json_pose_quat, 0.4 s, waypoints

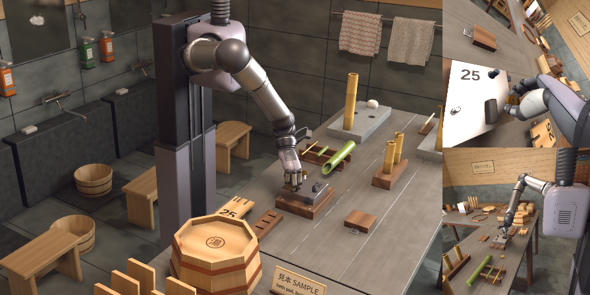R 444 -200 69, 1 0 -100, 69 -73 0, 17, tips 12 23 104, 19 51 104, 5 53 105, -8 34 50. Base. Camera 1026 -1450 874, -50 74 -44, 83 56 0
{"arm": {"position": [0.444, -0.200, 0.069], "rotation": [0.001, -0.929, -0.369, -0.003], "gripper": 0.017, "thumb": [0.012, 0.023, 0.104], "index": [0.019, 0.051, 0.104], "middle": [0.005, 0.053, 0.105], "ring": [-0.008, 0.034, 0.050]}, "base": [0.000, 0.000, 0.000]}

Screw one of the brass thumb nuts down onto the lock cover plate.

{"arm": {"position": [0.443, -0.201, 0.069], "rotation": [-0.001, -0.990, 0.143, -0.002], "gripper": 0.002, "thumb": [0.015, 0.043, 0.097], "index": [0.019, 0.046, 0.103], "middle": [0.005, 0.043, 0.100], "ring": [-0.008, 0.035, 0.047]}}
